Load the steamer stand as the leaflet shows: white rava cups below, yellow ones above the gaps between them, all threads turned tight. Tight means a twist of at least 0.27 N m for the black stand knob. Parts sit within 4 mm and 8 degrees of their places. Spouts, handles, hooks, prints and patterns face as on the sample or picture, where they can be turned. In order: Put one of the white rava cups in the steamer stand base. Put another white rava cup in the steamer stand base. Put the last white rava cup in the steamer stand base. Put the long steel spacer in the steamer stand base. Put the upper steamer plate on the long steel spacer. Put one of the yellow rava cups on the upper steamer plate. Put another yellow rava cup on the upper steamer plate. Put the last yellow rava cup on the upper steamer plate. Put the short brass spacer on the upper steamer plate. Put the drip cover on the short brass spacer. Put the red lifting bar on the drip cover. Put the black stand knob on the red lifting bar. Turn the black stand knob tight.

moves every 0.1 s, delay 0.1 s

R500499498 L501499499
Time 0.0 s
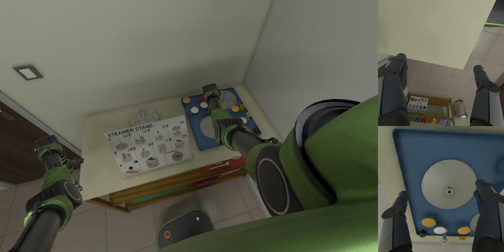C557 R540719396500600500459500591126t500425646i512574647m488574647e542635330 L358719313500600500541500409126t500575645i512426647m488426647e406635268 E476557

R501499498501499500500 L500497500501502501500
R501500498503498500500 L498495501502505502500
R501502495507495501500 L497492503503512503500
R501502489511493501500 L498488504503519503500
R501501486511493500500 L500485508504527503500
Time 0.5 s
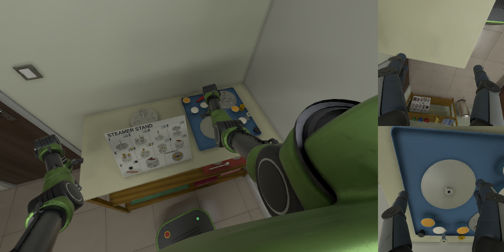C557 R540719395500600504456496590126t500425646i512574647m488574647e543640324 L358717314498600502535502406126t500575645i512426647m488426647e409637267 E476557

R501499489508495500500 L501481512504532503500
L502484512504529502500
L501489508
hold
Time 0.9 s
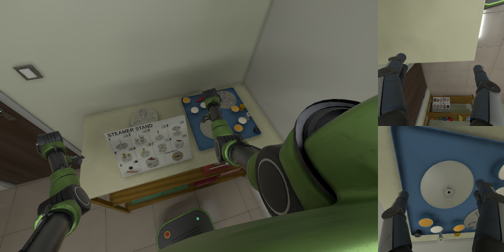C557 R540719393499599512451489587126t500425646i512574647m488574647e543645317 L357712318497600507505507400126t500575645i512426647m488426647e413640266 E476557

hold
hold
L500499499500501500500
hold
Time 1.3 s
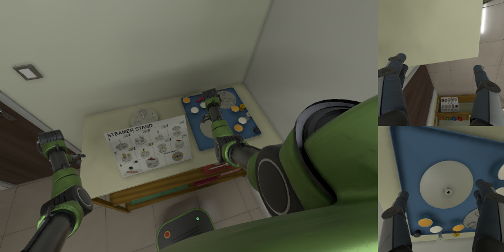C557 R540719393499599512451489587126t500425646i512574647m488574647e543645317 L357712318497600508500508400126t500575645i512426647m488426647e413641265 E476557

R501499498
L501499499
R503500501501500500500 L497497497501499501500
R506500506504499500500 L490493495503498503500
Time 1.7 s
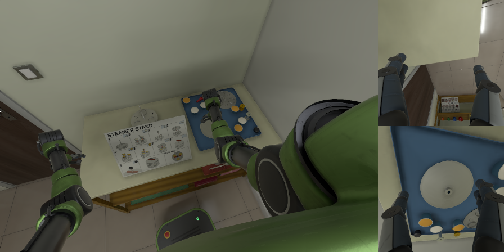C557 R540719393499599512451489587126t500425646i512574647m488574647e543645317 L357712319497600508499508400126t500575645i512426647m488426647e413641265 E476557

R518499507 L479487489506495505500
R533498504503500501500 L468479484509493507500
R549497499502502501500 L459472476511491510500
R561496494501503500500 L453465470512490512500
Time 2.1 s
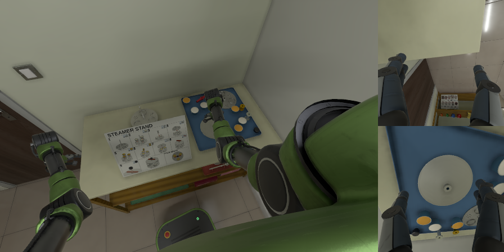C557 R546719395498599515451486586126t500425646i512574647m488574647e547646316 L351708316491599514504514401126t500575645i512426647m488426647e413643260 E476557

R568495489500503500500 L451460464513489514500
R571494485499503500500 L452457459513488515500
R571494481499504499500 L456456456513488515500
R571494478499504499500 L459454453512488515500
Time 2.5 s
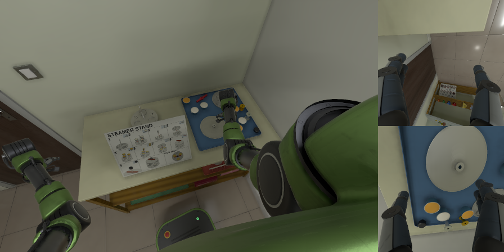C557 R564718393498599516453485587126t500425646i512574647m488574647e552648314 L337697307478595524511527404126t500575645i512426647m488426647e412646253 E476557

R569494474498504499500 L465456454510489514500
R568494471498504499500 L472459456509490513500
R567494468497504499500 L479466463507492511500
R565494465497504499500 L486475472505494508500
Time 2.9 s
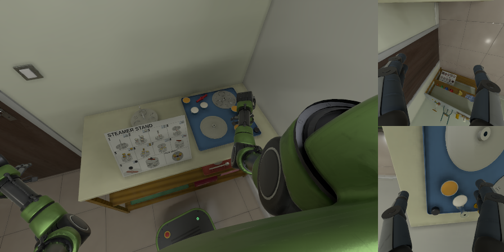C557 R586717386499599514457487589126t500425646i512574647m488574647e560649310 L324684294460586531517540410126t500575645i512426647m488426647e413650245 E476557

R564494461497504499500 L492483482503496506500
R561494458497504500500 L496491490
R559493455497504500500
R557493453497504499500
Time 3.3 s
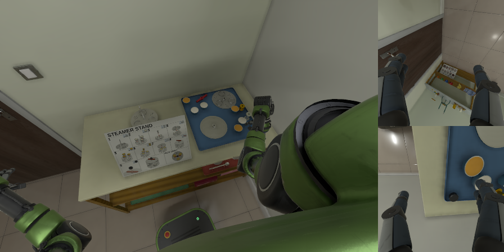C557 R608715373500599511461490592126t500425646i512574647m488574647e567651304 L320677287452582533519546413126t500575645i512426647m488426647e414651242 E476557

R555493450497504499500
R553493447497504499500
R550492445497505500500
R547492443496505500500
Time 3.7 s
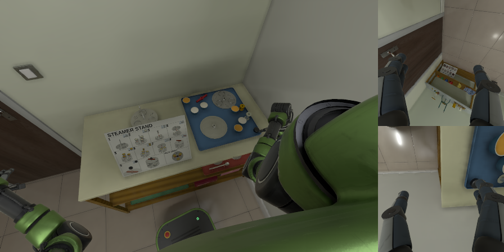C557 R625713358501600508465493593126t500425646i512574647m488574647e571652298 L320677286452581532519546413126t500575645i512426647m488426647e414651242 E476557

R544492441496505500500
R541492439496504500500
R536492441496504500500
R529492445496504500500
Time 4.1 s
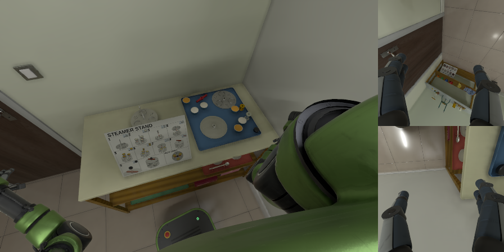C557 R639710340500600504470496595126t500425646i512574647m488574647e574654291 L320677287452581532519546413126t500575645i512426647m488426647e414651242 E476557

R522494455
R515495466497503500500
R509497478
hold
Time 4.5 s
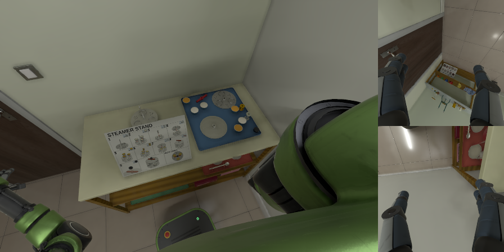C557 R646708327500600501473499596126t500425646i512574647m488574647e575654288 L320677287452581532519546413126t500575645i512426647m488426647e414651242 E476557

hold
hold
hold
hold
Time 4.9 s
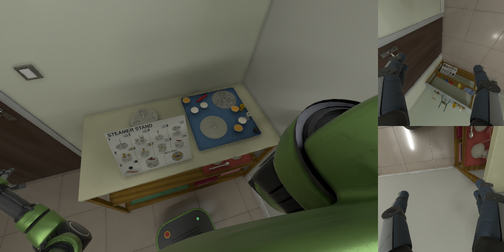C557 R647708325500600500474500597126t500425646i512574647m488574647e575654288 L320677287452581532519546413126t500575645i512426647m488426647e414651242 E476557

hold
R501499498 L500499498
L500499497
hold
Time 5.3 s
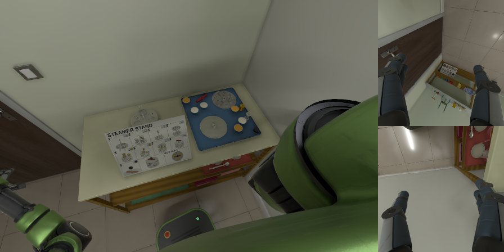C557 R647708325500600500474500597126t500425646i512574647m488574647e575654288 L320677287452581532519546413126t500575645i512426647m488426647e414651242 E476557

hold
hold
hold
B500500503
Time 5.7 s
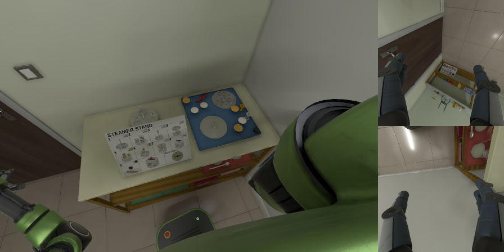C557 R647708325500600500474500597126t500425646i512574647m488574647e575654288 L320677286452581532519546413126t500575645i512426647m488426647e414651242 E476557

B501498510
B502496520
B503494531
R500500500 B503493540
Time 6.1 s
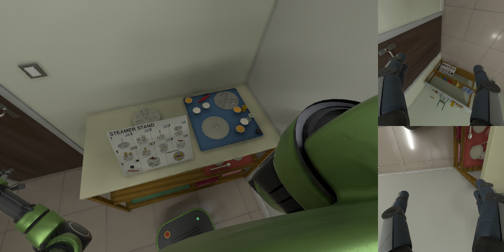C557 R645708328500600500472500596126t500425646i512574647m488574647e574654291 L319677283451581531521546413126t500575645i512426647m488426647e414651240 E476557

B504491549
B505490557
B506489564
B507488570
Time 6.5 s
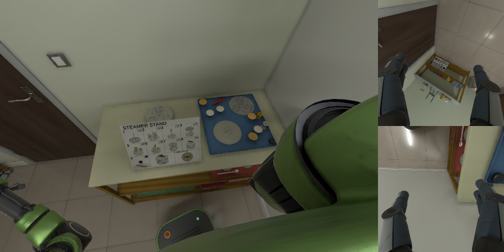C557 R639707326500600500472500596126t500425646i512574647m488574647e568653287 L313675279451581531521546414126t500575645i512426647m488426647e408650237 E476557

B507487575
B507487579
B508486581
B508486581
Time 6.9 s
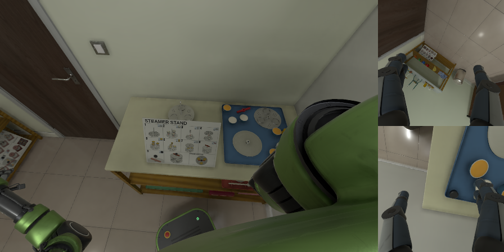C557 R635703329500600500469500595126t500425646i512574647m488574647e564649291 L311672274450581530523546414126t500575645i512426647m488426647e407646232 E476557

L500500499 B508486581
B507486579
B507487577
B507488572
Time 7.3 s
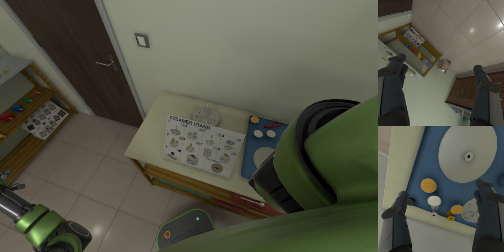C557 R637705334500600500469500595126t500425646i512574647m488574647e566651295 L313673278450581530523546414126t500575645i512426647m488426647e409648236 E476557

B506489566
B505489559
B504491552
B504492544
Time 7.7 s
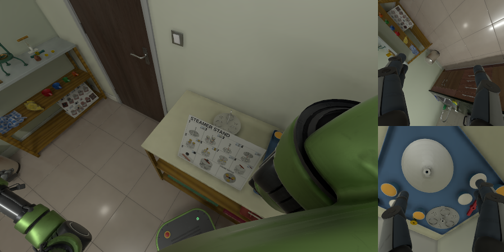C557 R638705328500600500471500596126t500425646i512574647m488574647e567651290 L313674279451581531522546414126t500575645i512426647m488426647e409648236 E476557

B503494534
B502496524
B501498514
hold
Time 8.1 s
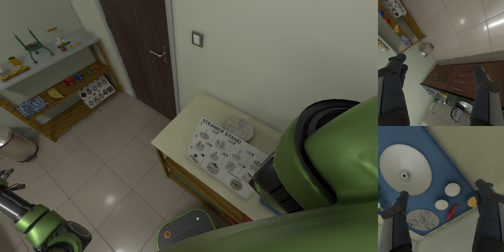C556 R642703328500600500473500596126t500425646i512574647m488574647e571649291 L316672286451581532520546413126t500575645i512426647m488426647e410646242 E476557

hold
hold
hold
hold
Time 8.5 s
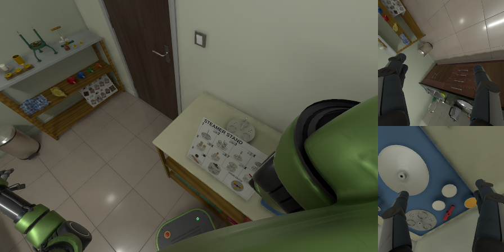C556 R643703326500600500474500597126t500425646i512574647m488574647e572649289 L317672288452581532519546413126t500575645i512426647m488426647e411646244 E476557

E495499
E474494
E442487
E410480
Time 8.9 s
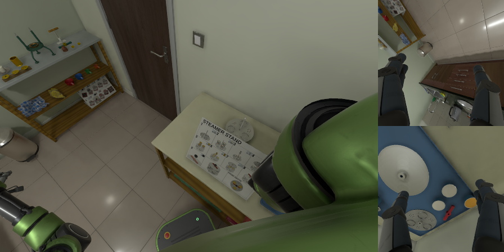C556 R642703328500600500473500596126t500425646i512574647m488574647e571650290 L316672286451581532520546413126t500575645i512426647m488426647e410646243 E473556

E392477
E392477
E412481
E445488
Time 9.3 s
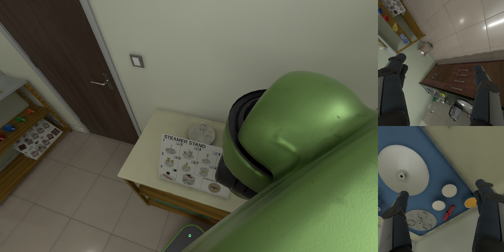C552 R599707364500600500441500581126t500425646i512574647m488574647e546653304 L308676212443581513548546425126t500575645i512426647m488426647e411650204 E448551

hold
hold
hold
hold
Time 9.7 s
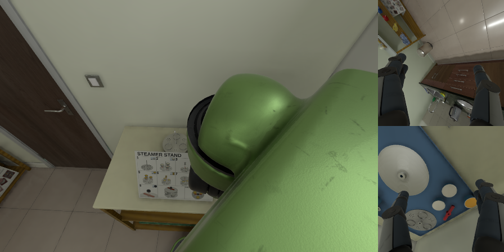C548 R565705390500600500423500564126t500425646i512574647m488574647e528651318 L320674170442581498566546440126t500575645i512426647m488426647e423648188 E440549

hold
hold
R503500505500499500500t500505500i500495500m500495500
R505501513500498500500t500512500i500488500m500488500
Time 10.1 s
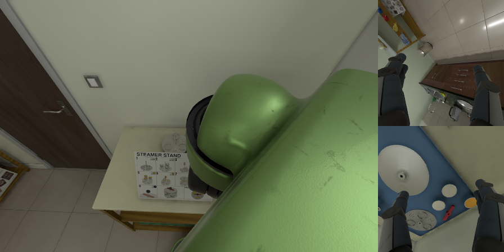C548 R564705391500600500423500563126t500425646i512573647m488573647e527651319 L321674169442581498566546440126t500575645i512426647m488426647e423648187 E440549

R509502526500496500500t500511500i500489500m500489500
R512505535500494500500t500511499i500490499m500490499
R513517537500494500500t500511499i500490499m500490499
R511530533500494500500t500511500i500489500m500489500
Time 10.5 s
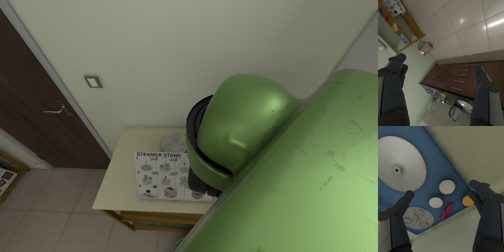C548 R566706399500600500420500560102t500440646i512559647m488559647e530647328 L321674169442581498566546440126t500575645i512426647m488426647e423648188 E440549

R508540522t500508500i500495500m500495500
R504542512t500510501i500492501m500492501
R502535504t500503500i500497500m500497500
R500526500t500503500i500495500m500495500
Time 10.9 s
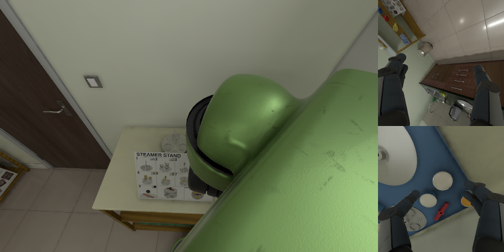C548 R569718406500600499417501556080t500452646i512549647m488549647e532643335 L321674169442581498566546440126t500575645i512426647m488426647e423648187 E440549

R500515499t500511499i500492500m500492500
Rt500525497i500482499m500482499
Rt500498500i500500499m500500499
Ri500506500m500506500
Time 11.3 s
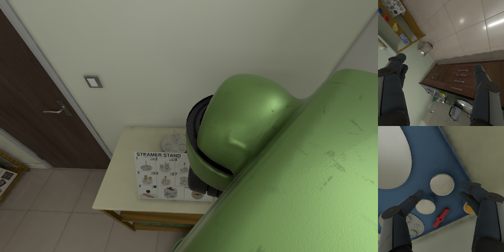C548 R569724406500600500417500556053t500468645i512537647m488537647e532642337 L321674169442581498566546440126t500575645i512426647m488426647e423648187 E440549

hold
Ri500504500m500504500
R501500499t500505500i500495500m500495500
R501506499t500505500i500495500m500495500
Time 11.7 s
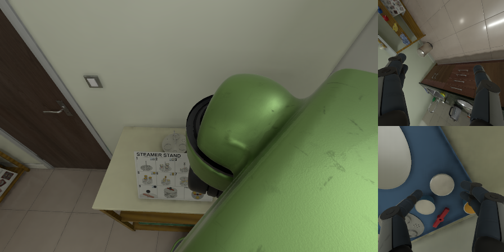C548 R568724406500600500417500556075t500454646i512546647m488546647e532642336 L321674169442581498566546440126t500575645i512426647m488426647e423648187 E440549

R501513500t500505500i500495500m500495500
R501519500t500505500i500495500m500495500
R501522500t500505500i500495500m500495500
R500520499t500505500i500495500m500495500
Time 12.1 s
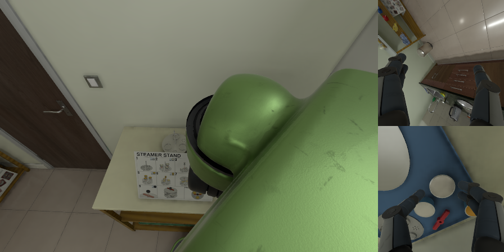C548 R569728406500600500417500556061t500461646i512539647m488539647e533640339 L321674169442581498566546440126t500575645i512426647m488426647e423648187 E440549

R500515499501500501500t500505500i500495500m500495500
R500509499t500505500i500499500m500495500
Rt500500499i500501500m500495500
R501501498500500500500t500499500m500499500
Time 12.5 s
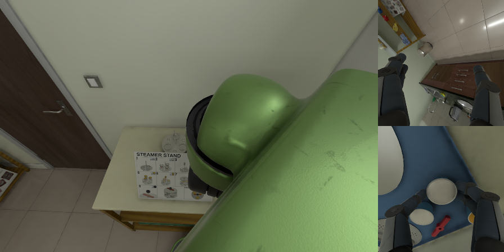C548 R569733406500600500417500556052t500466646i512535647m488534647e534638341 L321674169442581498566546440126t500575645i512426647m488426647e423648187 E440549

R501500498t500505499i500496499m500497499
Rt500510499i500492499m500494499
Rt500513498i500490499m500492499
Rt500511498m500491499
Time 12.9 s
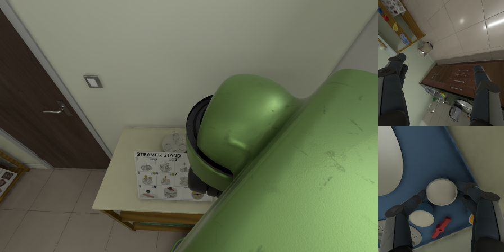C548 R569733406500600500417500556049t500467645i512534646m488533646e534638342 L321674169442581498566546440126t500575645i512426647m488426647e423648187 E440549

Rt500511498i500491499m500490499
Rm500490498
hold
R500498499
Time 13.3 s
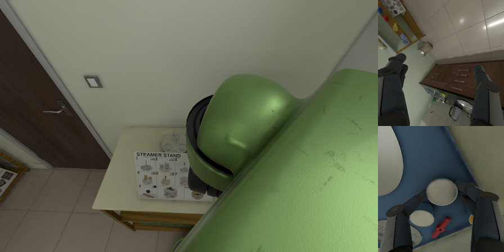C548 R569733406500600500417500556048t500468645i512533646m488532647e534638342 L321674169442581498566546440126t500575645i512426647m488426647e423648187 E440549

R501493499
R500486500
R492477505500497500500
R481471512500493500500
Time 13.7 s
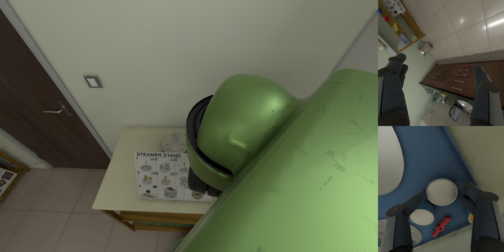C548 R569731406500600500417500556048t500468645i512533647m488532647e533640340 L321674169442581498566546440126t500575645i512426647m488426647e423648187 E440549

R466468522500486500500
R455468529500481500500
R449471533500477501500i500490498m500494499
R448474533500475501500
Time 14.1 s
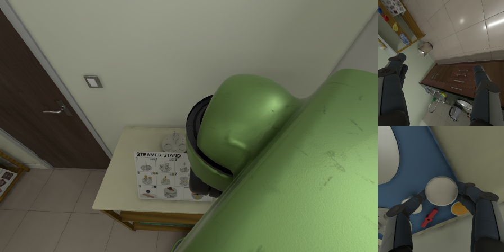C548 R558722413500600500410500544044t500470645i512533647m488529646e527641340 L321674169442581498566546440126t500575645i512426647m488426647e423648187 E440549

R450477532500474501500t500511497i500488498m500494499
R451478529500474500500
R452479526501474500500
R452480523501474500500
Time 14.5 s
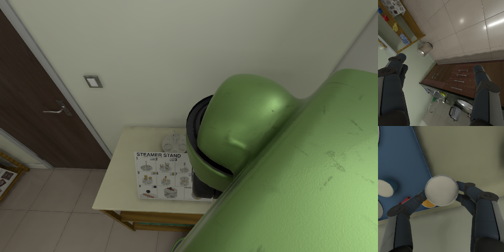C548 R543715423500600499402500517043t500470645i512533647m488528646e521639342 L321674169442581498566546440126t500575645i512426647m488426647e423648187 E440549

R452481519501474500500
R452481516500474500500
R452481513500474500500
R451481511500474501500
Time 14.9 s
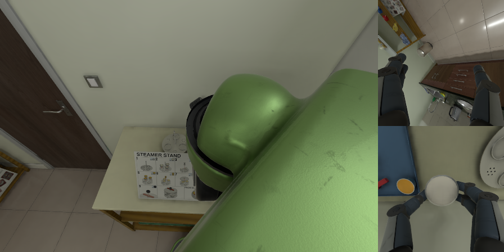C548 R528709429500600500401500489043t500471645i512533647m488528646e514639342 L321674169442581498566546440126t500575645i512426647m488426647e423648187 E440549

R451481509500474501500
R450481506500474501500
R448482503500474500500
R446482501501474500500
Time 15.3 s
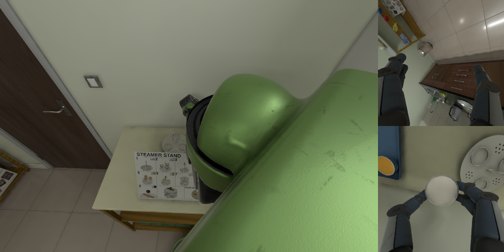C548 R512704433500600499408499462043t500471645i512533647m488528646e509640341 L321674169442581498566546440126t500575645i512426647m488426647e423648187 E440549

R444484500501474500500
R442490499501474500500
R441504498500474501500
R443520498500474501500
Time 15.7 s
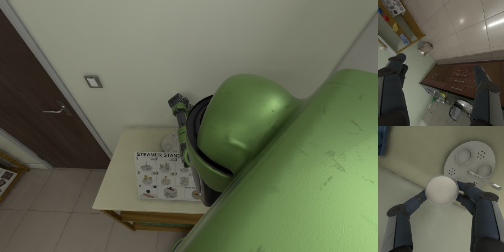C548 R494700433500600500422500438043t500471645i512533647m488528646e503640339 L321674169442581498566546440126t500575645i512426647m488426647e423648187 E440549

R453537498500477501500
R465549498500480500500
R478550498500487500500
R489544498
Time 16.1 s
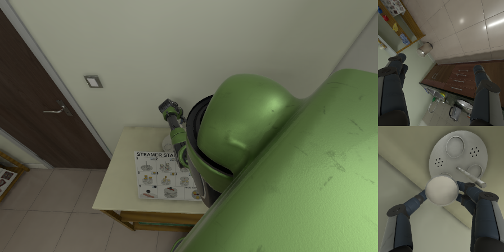C548 R480711433500600499439500420043t500471645i512533647m488528646e499638340 L321674169442581498566546440126t500575645i512426647m488426647e424648187 E440549

R496534498
R499524498501499501500
R500514498
hold
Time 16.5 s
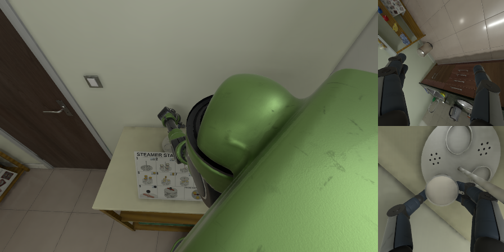C548 R478722432500600499443500418043t500471645i512533647m488528646e497636342 L321674168442581498566546440126t500575645i512426647m488426647e424648187 E440549

hold
hold
hold
R500503501
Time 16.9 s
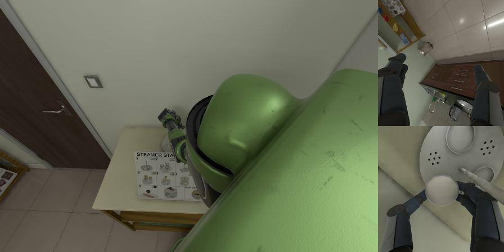C548 R478723432500600500443500418043t500471645i512533647m488528646e497636343 L321674169442581498566546440126t500575645i512426647m488426647e424648187 E440549

R498508502
R498511502
R499512500
R500511499
